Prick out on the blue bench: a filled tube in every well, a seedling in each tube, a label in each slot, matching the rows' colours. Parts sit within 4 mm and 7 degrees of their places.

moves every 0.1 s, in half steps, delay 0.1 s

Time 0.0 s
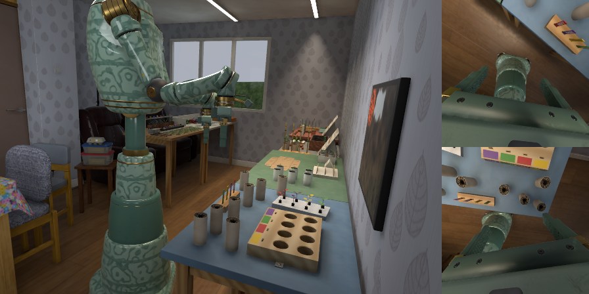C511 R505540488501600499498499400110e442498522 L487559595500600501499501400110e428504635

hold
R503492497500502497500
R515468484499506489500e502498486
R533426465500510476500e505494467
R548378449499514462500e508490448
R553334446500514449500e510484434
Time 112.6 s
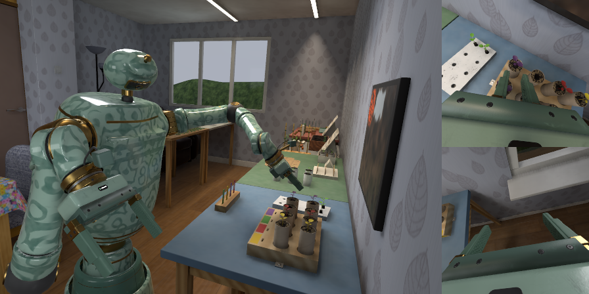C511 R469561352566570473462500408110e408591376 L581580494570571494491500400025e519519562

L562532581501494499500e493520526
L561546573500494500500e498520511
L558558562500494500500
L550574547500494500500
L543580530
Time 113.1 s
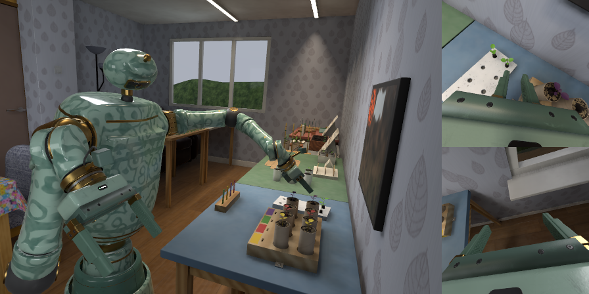C511 R468561352566570472462500408110e408591376 L599593516570571499498500400025e518528567

L533568514500496500500
L530552502
L532544497
L535540496
L522524496
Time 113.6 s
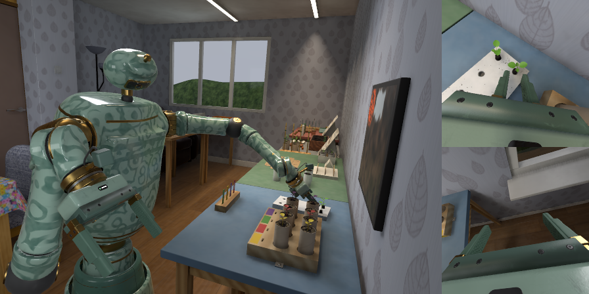C511 R468561352566570472462500408110e408591376 L609608519570571501500501400025e520537560

hold
hold
L499498499
L501500499
L508506499
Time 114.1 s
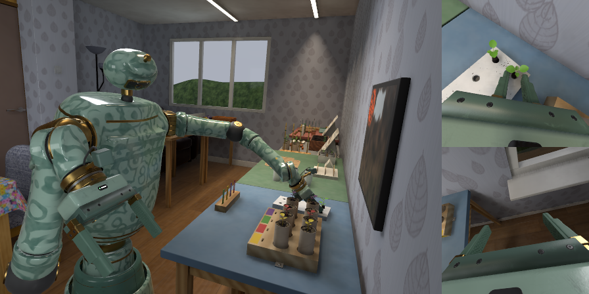C511 R468561352566570472462500408110e408591376 L611611519570571501500500400025e521539556

L513510501
L510506501499500499500
hold
hold
L497500500500500500484
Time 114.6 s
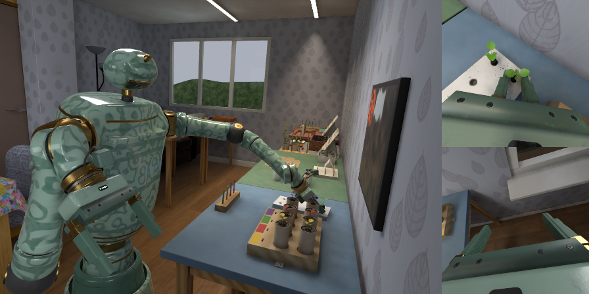C511 R469561352566570473462500408110e408591376 L614613519570571500500500400025e521541554

hold
hold
hold
L500496500
L500474500e502480504
L499446499500502500500e501462514
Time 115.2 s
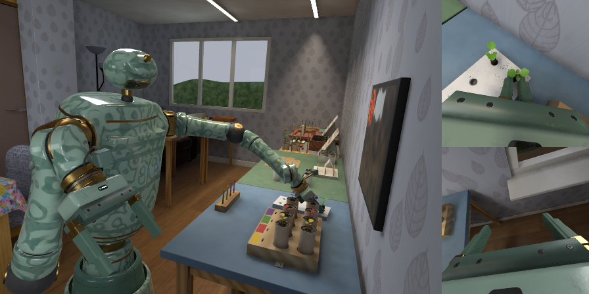C511 R469561352566570473462500408110e408591376 L614611519570571500500500400010e521540554

L495418493500504500500
L489402485500506500500
L480398469500508500500
L472404454501508501500
L462416437501508501500e498448493
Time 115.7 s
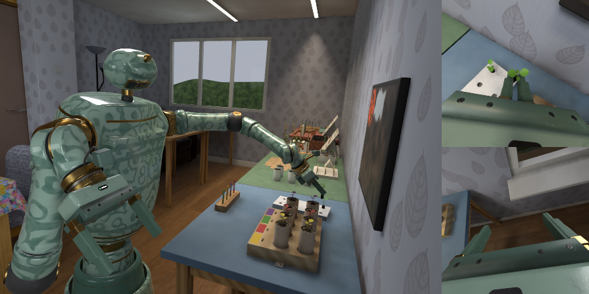C511 R469561352566570472462500408110e409591376 L610587512570571496494500400010e520526560

L456430423500508500500
L449444415500506500500
L446458413500506500500
L445470408500508500500
L445484406500508500500e506480451
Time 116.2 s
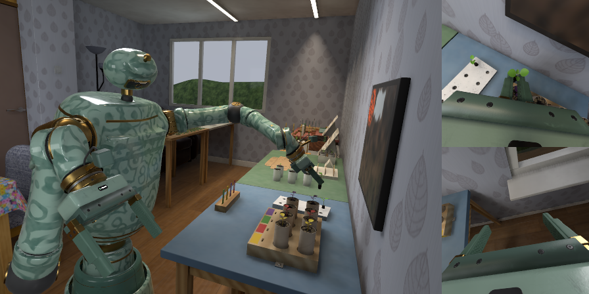C511 R469561352566570472462500408110e409591377 L598574492570571492488500401010e520518556

L448512411500508500500e507492447
L453540421500508500500e508510448
L467562447500508500500e508526464
L484564475e506532481
L494540495
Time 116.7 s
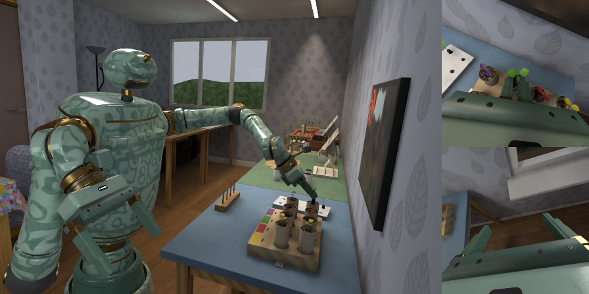C511 R469561352566570473462500408110e408591376 L586582473569571487481501402010e522519543

L497514500499502501500
hold
hold
L500516500500500500503
L500532500
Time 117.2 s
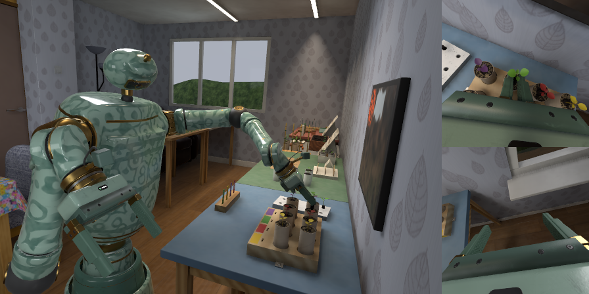C511 R469561352566570473462500408110e408591376 L586586472569571486480500402011e522522542

L500526500
L497510500500500500535
L497502500
hold
hold
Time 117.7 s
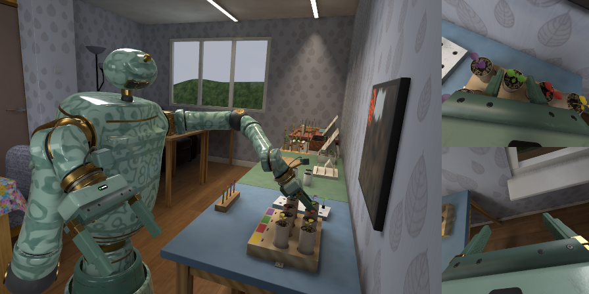C511 R469561352566570473462500408110e408591376 L586591472569571487481500402048e523525541

hold
hold
L482480505
L466462508
L467454511
L477454514499500499500e493466523
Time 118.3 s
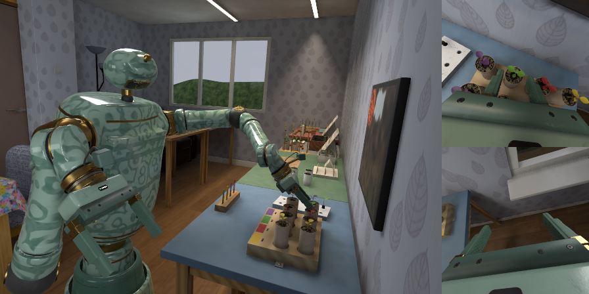C511 R469561352566570473462500408110e409591376 L582586473569571486480500402048e522522544

L494460537
L507468565501500499500
L519488587500500497500
L530506596
L533516599500500497500e480516571
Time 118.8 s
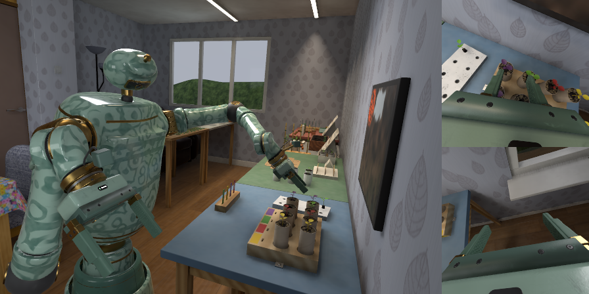C511 R468561352566570473462500408110e409591376 L583579488570570486480500402048e519517558

L533518599500500497478
L531518597500498497500
L534520597500498497500
L538526593500500497500
L542532588500500497500e482516532
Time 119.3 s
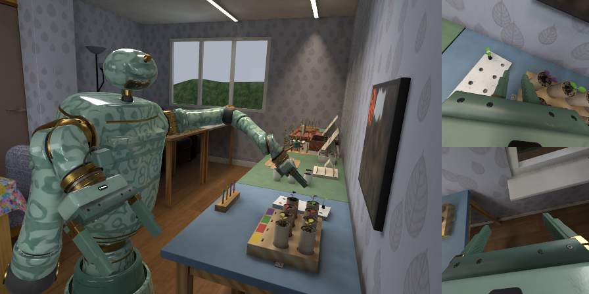C511 R469561352566570473462500408110e408591376 L592584515572568486481500402026e513523576

L547542579500500497500
L552550568
L557566548500500497500
L561572527
L553564509
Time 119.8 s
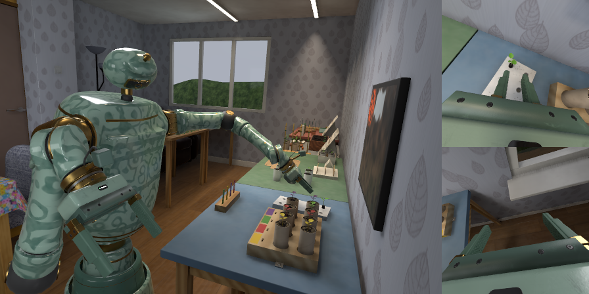C511 R469561352566570472462500408110e409591377 L606599532573566485480500402026e512529579

L544550496499500499500
L542542489
L539536489e518540446
L525522490
hold
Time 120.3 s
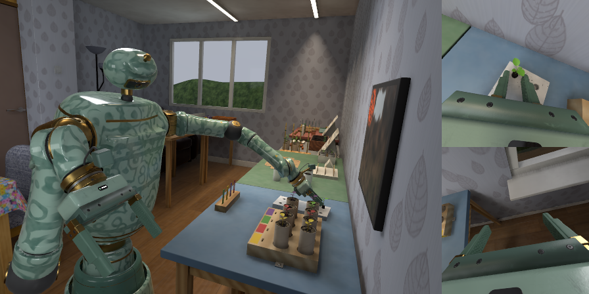C511 R469561352566570473462500408110e408591377 L618612532574566485480500402026e519541563

hold
L499498499
hold
L501500499
L508506499
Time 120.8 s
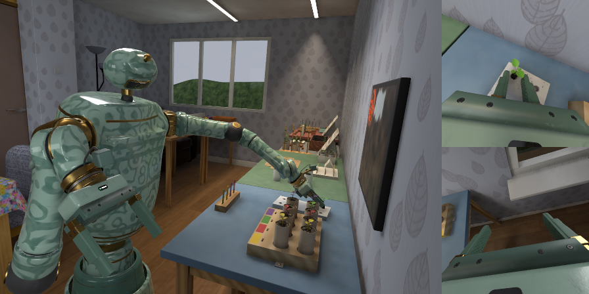C511 R469561352566570472462500408110e409591377 L619612531574566485480500402026e519541562

L517512499
hold
hold
hold
L500498500501500499484
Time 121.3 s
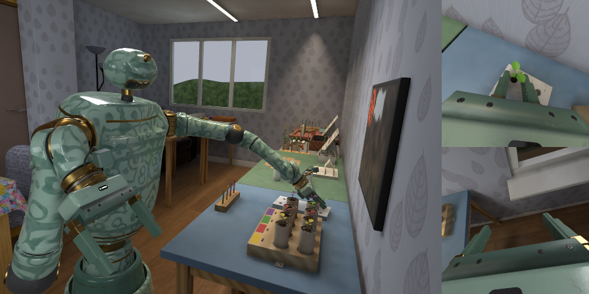C511 R469561352566570473462500408110e409591377 L621613531574566485480500402026e520543558

hold
hold
hold
L499486501
L499462501
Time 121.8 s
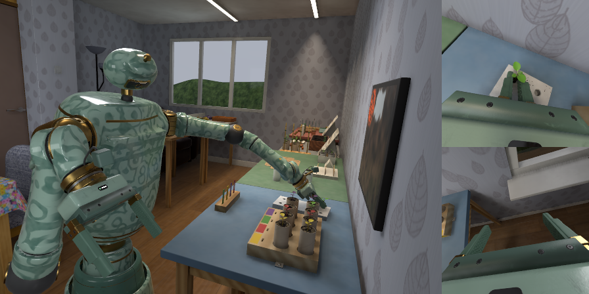C511 R469561352566570472462500408110e408591377 L621613531574566485480500402011e520543558

L493432493
L478414480
L461410466
L447420451
L438434440
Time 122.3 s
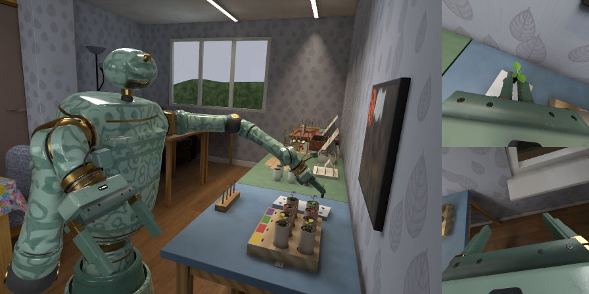C511 R469561352566570472462500408110e409591377 L615594526574566486480500402011e518532567

L432444432
L426454427
L425462425e500476497
L425466425499498501500e503474487
L423468424e507476477
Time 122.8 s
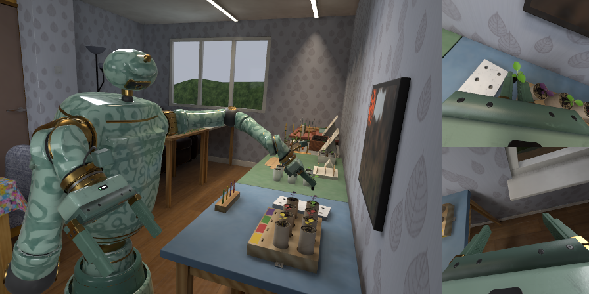C511 R469561352566570473462500408110e408591376 L595580505574565486481500402011e516523571

L422470423e509474468
L422478423
L423494424
L425514425
L438536440
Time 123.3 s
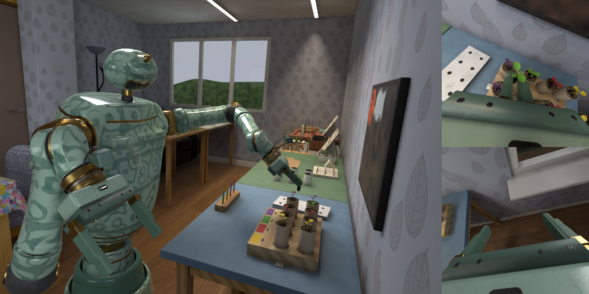C511 R469561352566570473462500408110e408591376 L576576487574566486481500402011e518519563

L461554463e513518458
L482552484
L494526495
hold
hold
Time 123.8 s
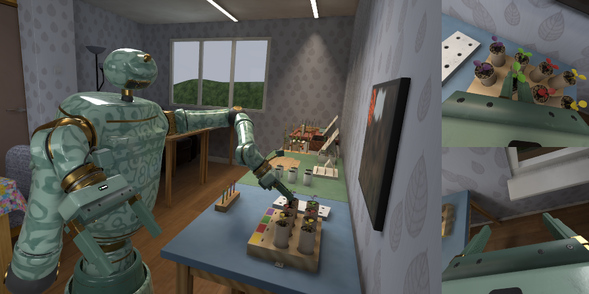C511 R469561352566570472462500408110e408591376 L569585479574566486481500402011e521523554

L499518501
L499534501
L497528500
L497510500500500500537
hold
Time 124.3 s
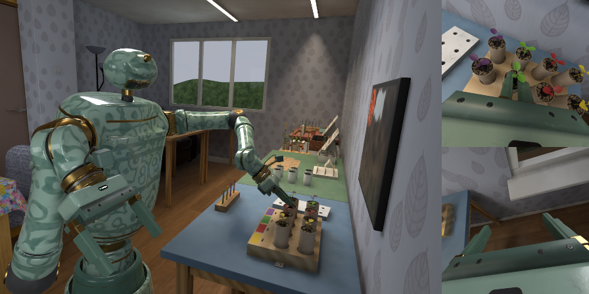C511 R469561352566570473462500408110e408591377 L569591479574566486481500402011e522526553

hold
hold
hold
hold
L478480504
L454460513
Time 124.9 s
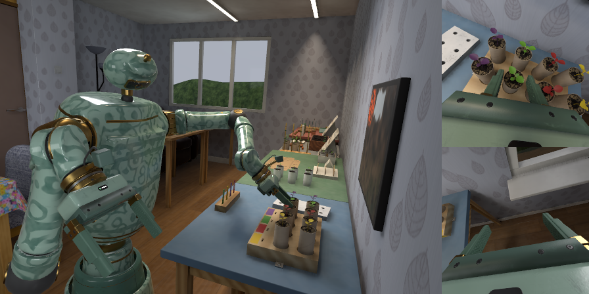C511 R469561352566570473462500408110e408591376 L568590480574566486481500402048e522526553

L435456534502504507500e485464541
L431464557505506512500
L438484582505506515500
L449502597505506518500
L454512603505506518500
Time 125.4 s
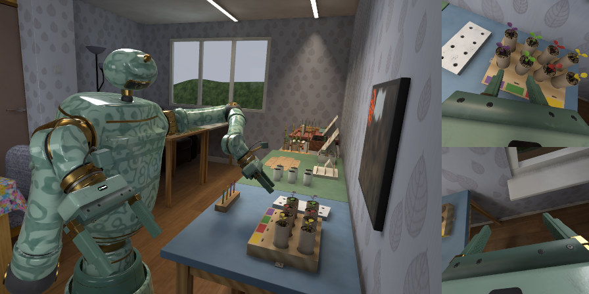C511 R469561352566570473462500408110e409591376 L552582493567572485477501403048e517519567

L455514605505506518483
L454516606505506518500
L456516608505506518500
L457516606505506518500
L455516605505506518500
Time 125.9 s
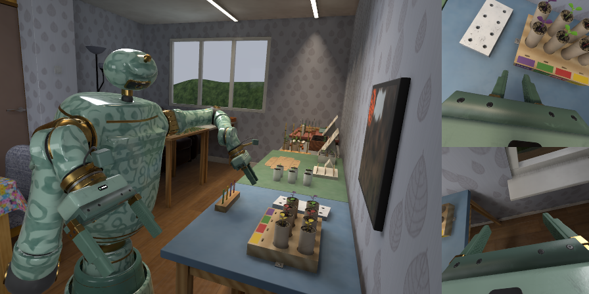C511 R469561352566570473462500407110e409591376 L541586522554583484471501404031e497526597

L455516605507506517500
L454516606508506518500
L455516605507506519500e382558540
L458518602505506518500e390554525
L464526583505506515500
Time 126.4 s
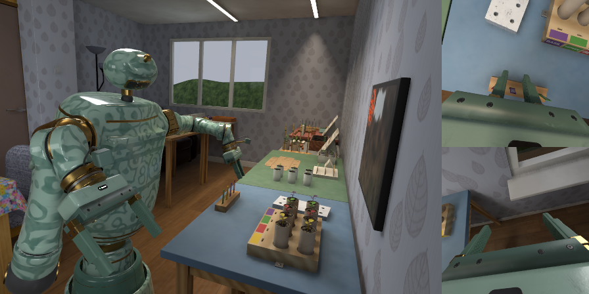C511 R468561352566570473462500408110e409591376 L529590549539591486464500407031e466540613

L473534561505504512500
L486524533503502508500
L495508512
hold
hold
L499520499500498500500
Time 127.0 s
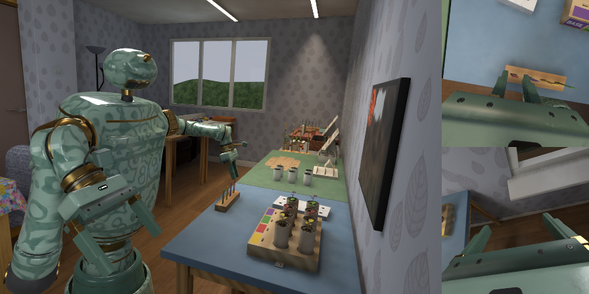C511 R468561352566570473462500408110e408591377 L524595560532594487462500408031e453545615

L497538497
L499540499500498500500e501508499
L500532500500498500495
L500518500
L499506499
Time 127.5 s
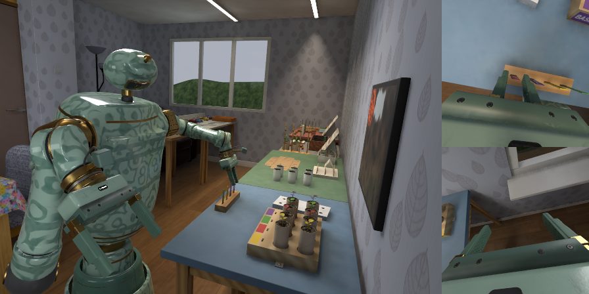C511 R469561352566570473462500408110e408591376 L524603560532594487463500407026e454546615

Le500492503
hold
L500500500
L499500501500502500488
hold
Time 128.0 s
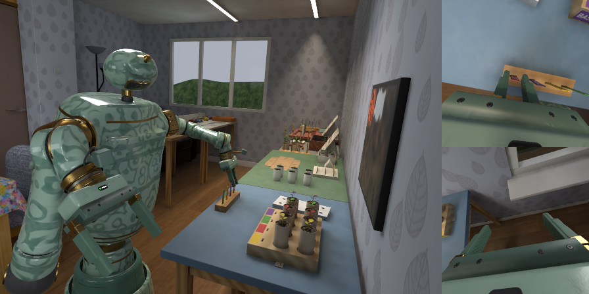C511 R469561352566570473462500408110e408591376 L524604559532594487463500407026e454545615

L500500500500500500500
L500500500500500500497
L500496500
L500476500
L499456499
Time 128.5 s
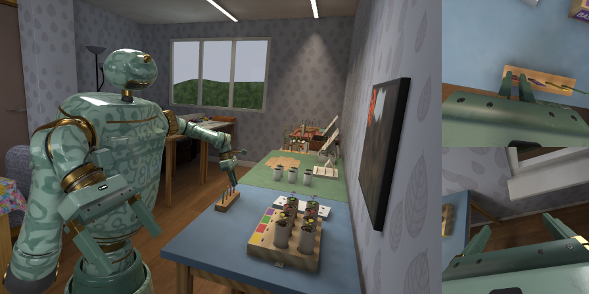C511 R469561352566570473462500408110e408591376 L524604560532594487463500407015e454545615

L501440487
L507438471
L515460444500500500500
L523484419
L525494405
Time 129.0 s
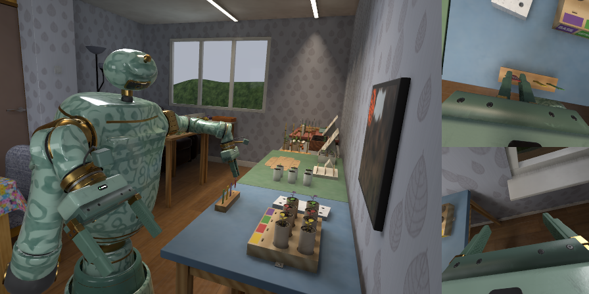C511 R468561352566570472462500408110e408591376 L526591551532594488463500407015e467538613

L526498398
L525500399e614456443
L526500398499502499500e608452432
L526498401
L526498401
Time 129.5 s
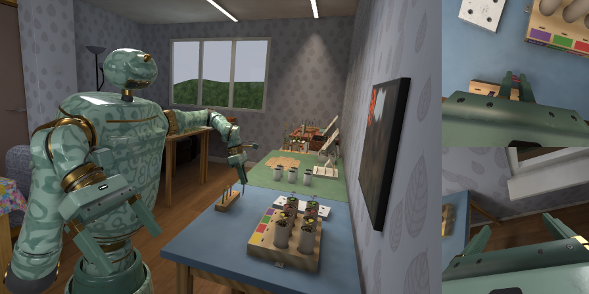C511 R469561352566570472462499408110e408591376 L533591526532594488462500407015e492528601

L525498399499500499500
L526498398
L528498399
L528498399497502497500e548482404
L528498399
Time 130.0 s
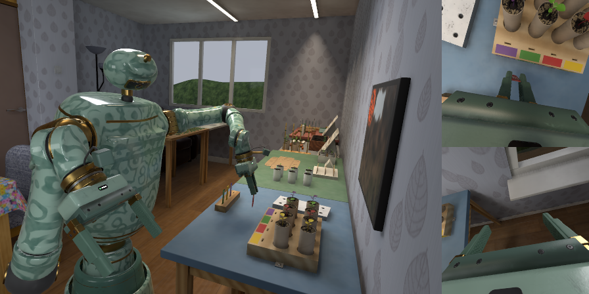C511 R469561352566570472462500408110e408591376 L540591499532594488462501407015e513521575

L526498401
L527498403
L526500411
L519512434
L513520461
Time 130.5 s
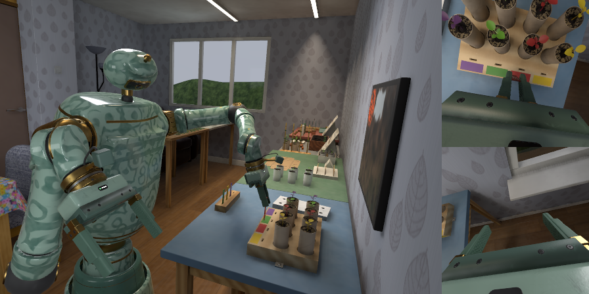C511 R469561352566570472462500408110e408591376 L547591473533594487462500408015e521519548

L506516484
hold
hold
hold
L503502503
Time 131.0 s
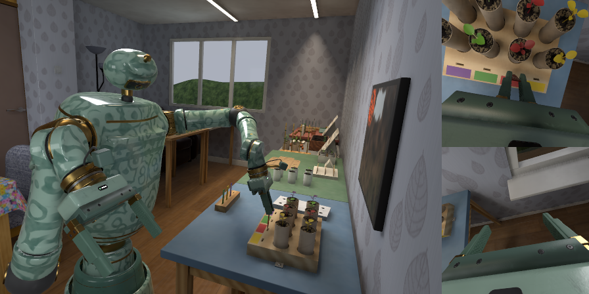C511 R468561352566570473462500408110e408591376 L548594467533593486462500408015e522521543

L502506504
L500514503
L499522501
L500530500
L500532500
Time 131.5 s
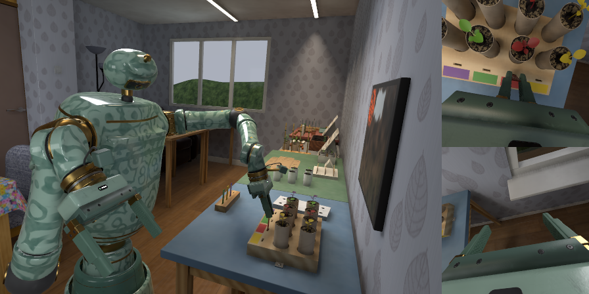C511 R469561352566570473462500408110e408591376 L549598468533593486462500408015e523523543

L499520501
hold
hold
hold
L500500500500500500515
hold
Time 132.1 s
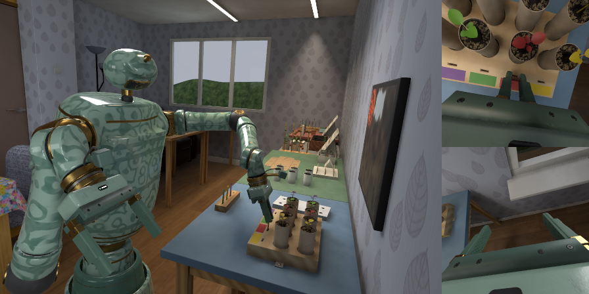C511 R469561352566570472462500408110e408591376 L549602468533593486462500408015e523526543

hold
hold
L499494501
L499470501
L497444503501500501500
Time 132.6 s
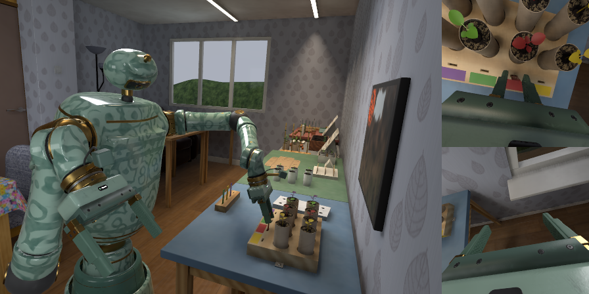C511 R469561352566570473462500408110e408591376 L549600468533593486462500408030e523525543

L488428516503500505500
L477430535505498510500
L461460559505498512500
L448492580507500514500e484478566
L442512590507500514500
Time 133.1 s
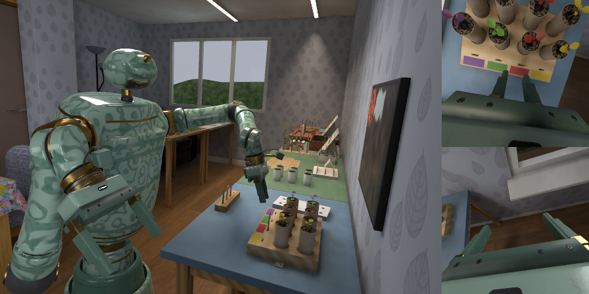C511 R469561352566570473462500408110e409591376 L542587477526596489462500407030e521516550

L440516592507500514500
L438518592507500517500
L438518592507500517500
L438520594508498515500
L439520593508498515500
